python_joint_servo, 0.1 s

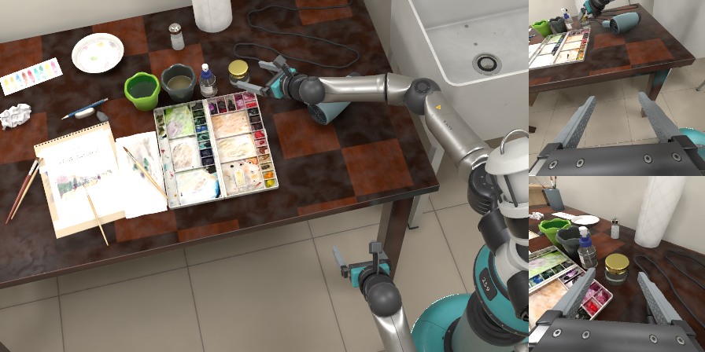R joints 81 84 -91 65 -146 35 71, 443 -747 68, 55 -73 -42, -80 -59 -2, 80. L joints 59 17 -57 115 -105 66 -11, 325 -176 76, -1 -82 -58, -100 5 -6, 80. Torso joints 23. Camera 640 553 1686, -8 -52 -85, -97 22 -4
right.servo_j([1.421, 1.465, -1.593, 1.126, -2.553, 0.615, 1.242])
right.gripper.move(0.080)
left.servo_j([1.025, 0.296, -1.003, 2.003, -1.830, 1.157, -0.189])
left.gripper.move(0.080)
torso.move(0.023)

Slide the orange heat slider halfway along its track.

right.servo_j([1.475, 1.602, -1.530, 1.399, -2.556, 0.788, 1.202])
left.servo_j([1.025, 0.296, -1.003, 2.004, -1.831, 1.157, -0.188])
